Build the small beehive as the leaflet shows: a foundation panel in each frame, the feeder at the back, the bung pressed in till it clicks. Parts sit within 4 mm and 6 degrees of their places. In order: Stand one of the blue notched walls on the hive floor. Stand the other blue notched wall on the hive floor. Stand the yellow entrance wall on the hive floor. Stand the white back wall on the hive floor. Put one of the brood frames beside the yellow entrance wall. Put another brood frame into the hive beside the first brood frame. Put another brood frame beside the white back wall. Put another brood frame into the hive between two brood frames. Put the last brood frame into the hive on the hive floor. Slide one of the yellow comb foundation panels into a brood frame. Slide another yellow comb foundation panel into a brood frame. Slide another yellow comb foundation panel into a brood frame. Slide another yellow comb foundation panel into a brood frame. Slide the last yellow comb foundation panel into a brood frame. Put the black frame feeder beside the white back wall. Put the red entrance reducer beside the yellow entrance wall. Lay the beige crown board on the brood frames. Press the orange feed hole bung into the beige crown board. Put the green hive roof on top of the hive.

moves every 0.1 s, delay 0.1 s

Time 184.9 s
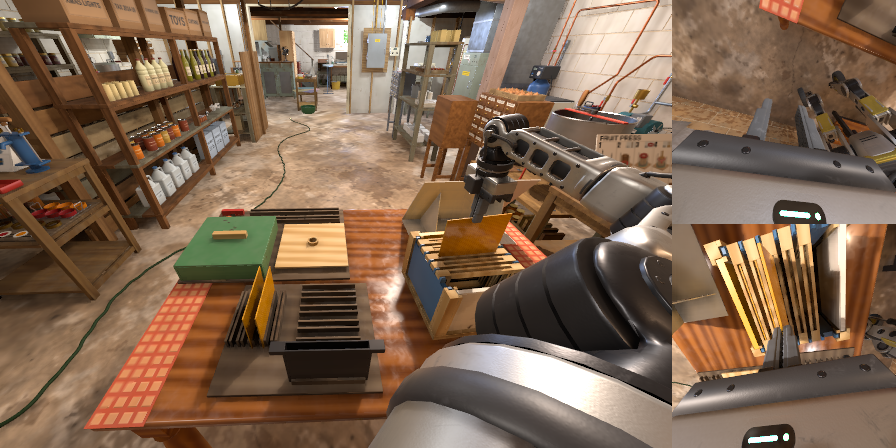C535 R590591379505600501511500401002e602545308 L402584258500600500599500512034e387530188 E454536

R506519501499500504500e500505498
R505526501500500503500e500507498
R503531500500500502500
R502535500
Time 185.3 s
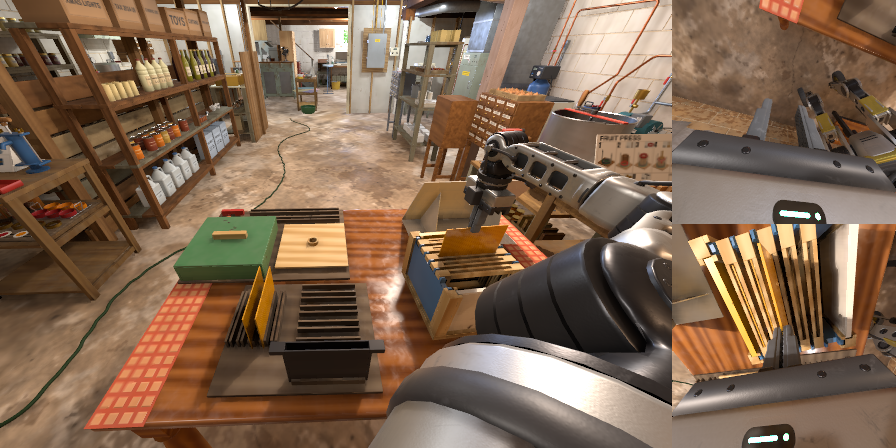C535 R592601379501600500511500401002e602547308 L402584258500600500599500512034e387530188 E454536

R501536500
R500531500e498504502
R500524500
R501516500
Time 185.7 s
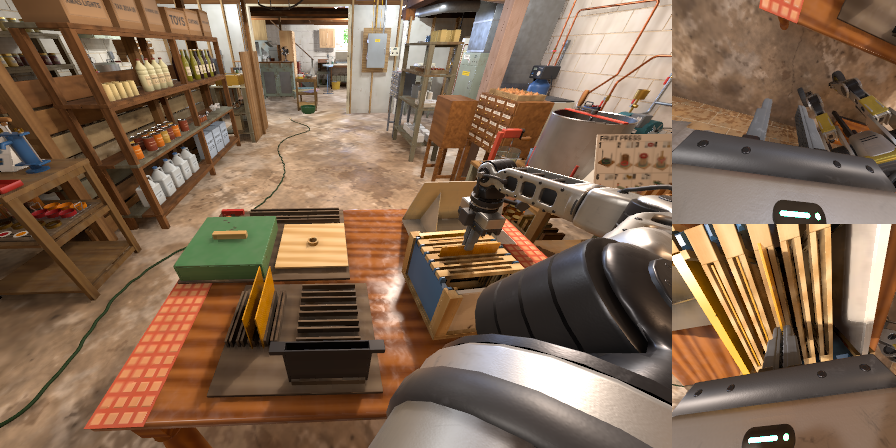C535 R592615379500600500511500401002e601547309 L402584258500600500599500512034e387530188 E454536

R500510500
R500505500
hold
hold
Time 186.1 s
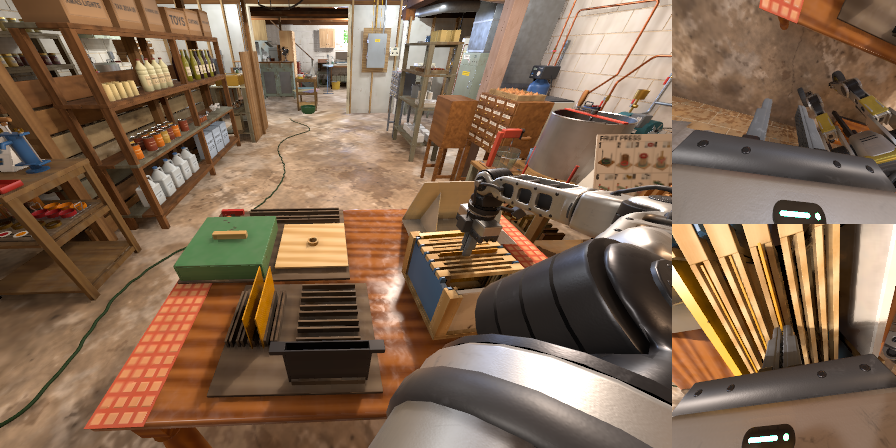C535 R592619379500600500511500401002e601548309 L402584258500600500599500512034e387530188 E454536

R500499500500500500516
hold
hold
hold
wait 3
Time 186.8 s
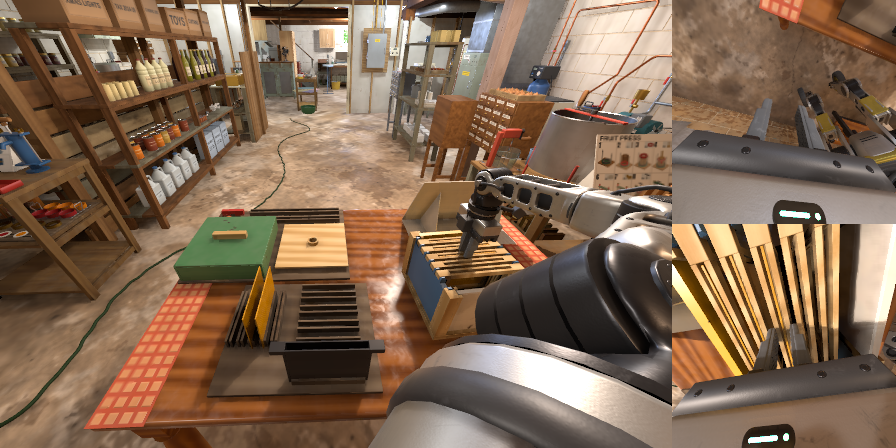C535 R592619379500600500511500401018e601548309 L402584258500600500599500512034e387530188 E454536

R500495500
R498490499
R489492498500497500500
R478496496500493500500
R464497494500489500500e499501502
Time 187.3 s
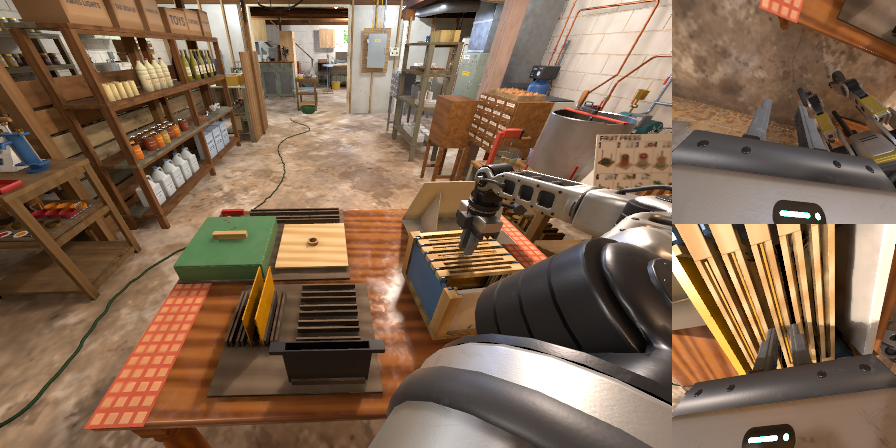C535 R590616379500600500513500401018e601547309 L402584258500600500599500512034e387530188 E454536

R453497491500486500500e498501503
R447497490500485500500e495497509
R446498490499484500500e493493512
R446499490499484501500e490488517
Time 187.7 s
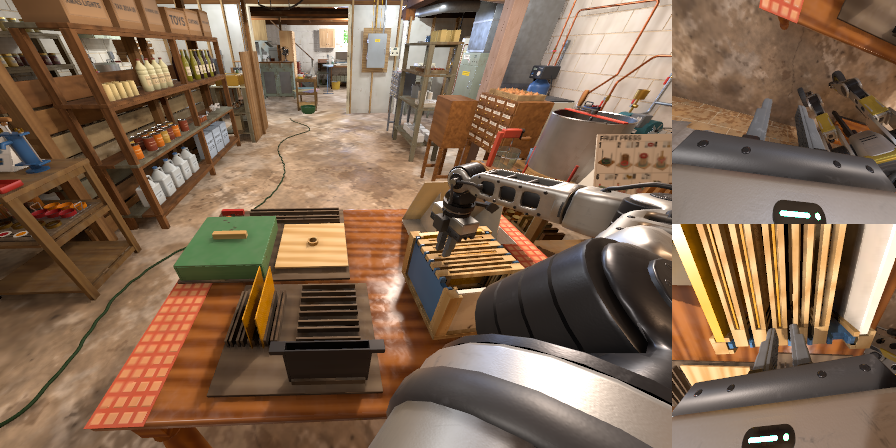C535 R571615375501600500532500405018e600547311 L402584258500600500599500512034e387530188 E454536

R445500490500484501500e487484520
R445502489500484500500e483483524
R446503489500484500500
R446503489499484501500
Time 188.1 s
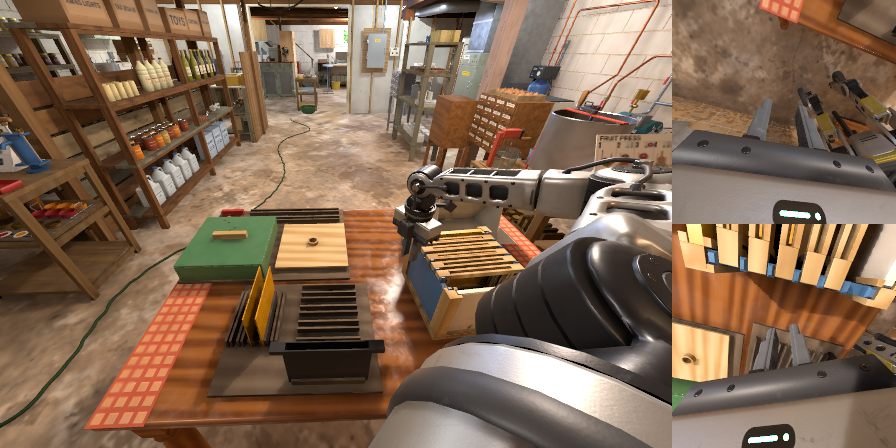C535 R547615371501600501554500416018e594540320 L402584258500600500599500512034e387530188 E454536

R446503490500484501500
R446503490500485501500
R446503490500485500500
R446503490500484500500
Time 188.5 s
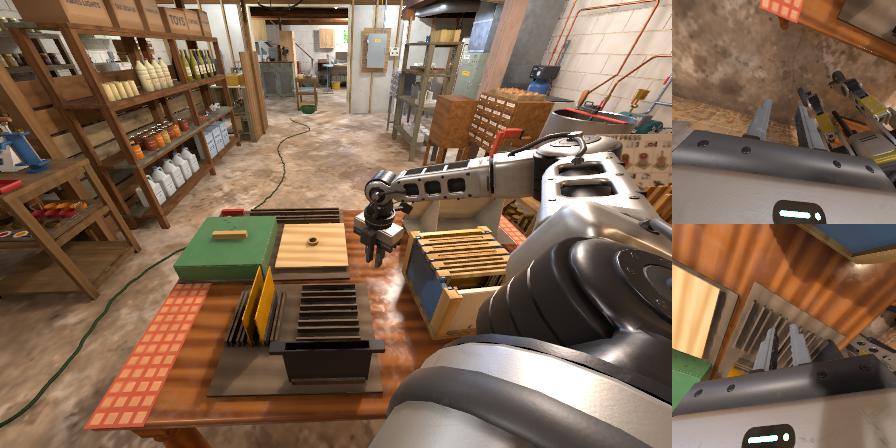C535 R523616366500600500573500431018e581536331 L402584258500600500599500512034e387530188 E454536

R446503490500484501500
R446503490500484501500
R446503490500484500500
R446503490500484500500
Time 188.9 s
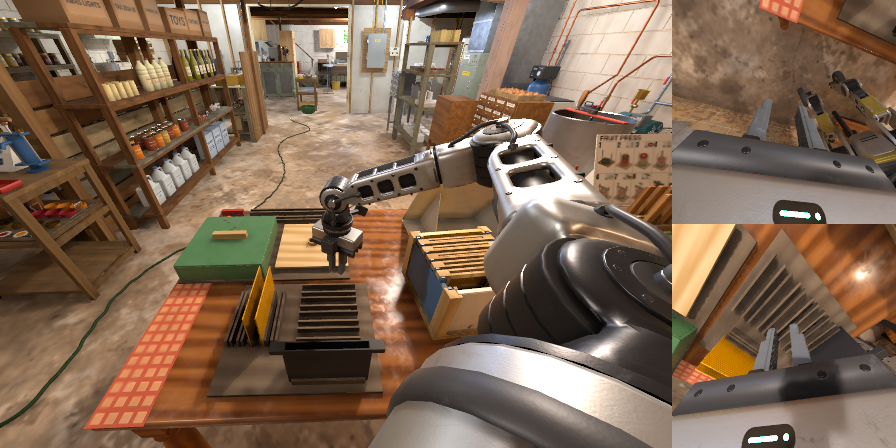C535 R499618361500600500587500451018e562534341 L402584258500600500599500512034e387530188 E454536

R446503490500484501500
R446502490500484501500
R446502490500484500500
R447501490500485500500
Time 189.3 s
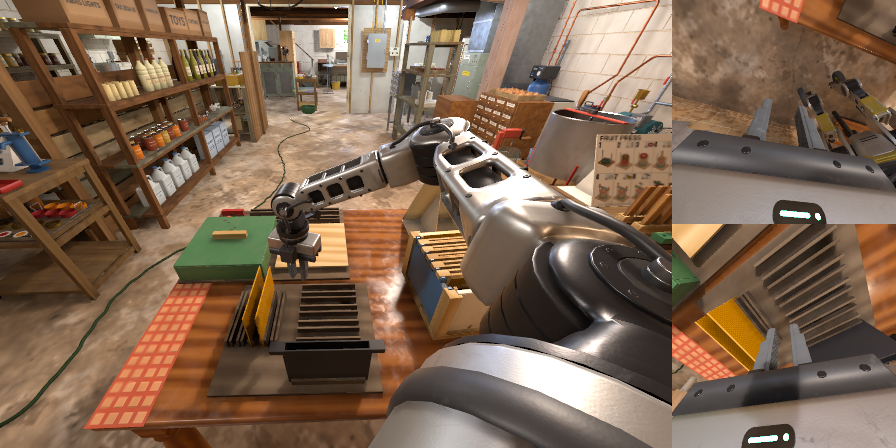C535 R475619357500600500597500474018e540535345 L402584258500600500599500512034e387530188 E454536

R449501490500486501500
R457501492500487501500
R465501494500489500500
R478504496500494500500
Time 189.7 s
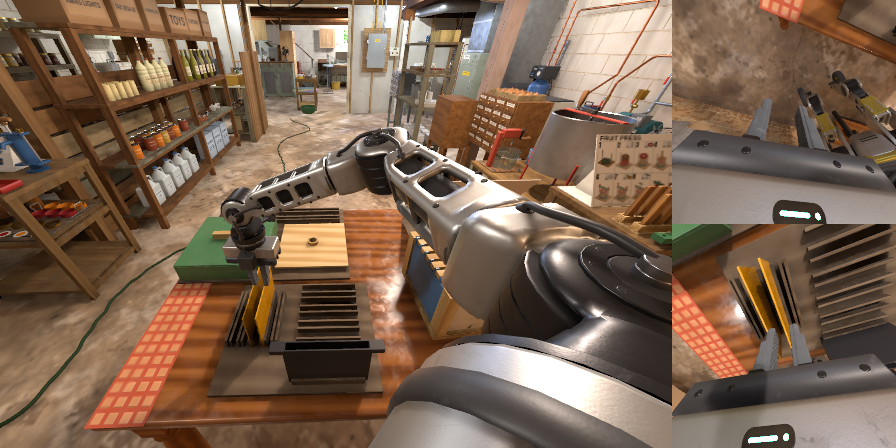C535 R453620353500600500600500496018e520538342 L402584258500600500599500512034e387530188 E454536

R489505498500497501500
R497504499
hold
hold
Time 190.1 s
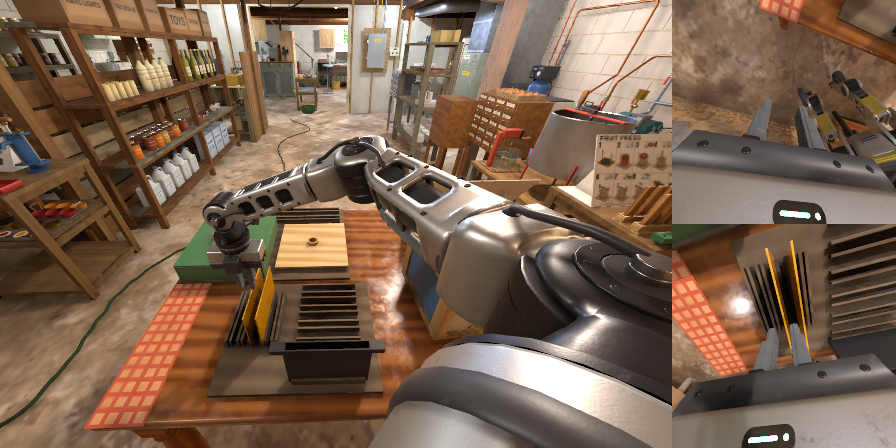C535 R447621351500600499600500502018e513540340 L402584258500600500599500512034e387530188 E454536

hold
hold
R500508501
R500516500
R500518499
